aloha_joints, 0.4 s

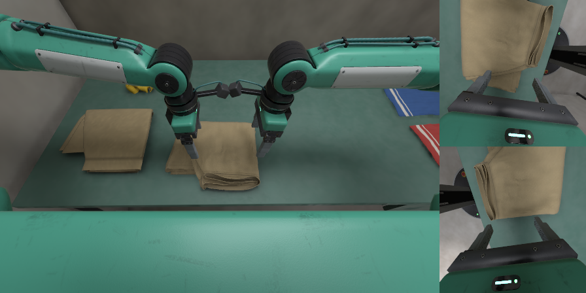R joints 95 41 -92 130 97 -83 -2, 402 -108 939, -6 10 -99, 100 1 -5, 93. L joints 103 33 -100 128 99 -75 2, 399 66 936, -6 -10 -99, -100 1 6, 94. Torso joints 567. Base. Head 0 58. Camera 121 0 1344, 53 0 -85, 0 -100 0
[1.792, 0.584, -1.753, 2.229, 1.735, -1.307, 0.033, 0.85, 1.663, 0.716, -1.612, 2.267, 1.692, -1.447, -0.038, 0.85, 0.567, 0.000, 0.000, 0.000, -0.001, 1.012]

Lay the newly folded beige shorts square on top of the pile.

[1.795, 0.672, -1.758, 2.130, 1.711, -1.352, -0.140, 0.82, 1.678, 0.706, -1.619, 2.131, 1.665, -1.458, -0.160, 0.81, 0.565, 0.000, 0.000, 0.000, -0.001, 1.012]
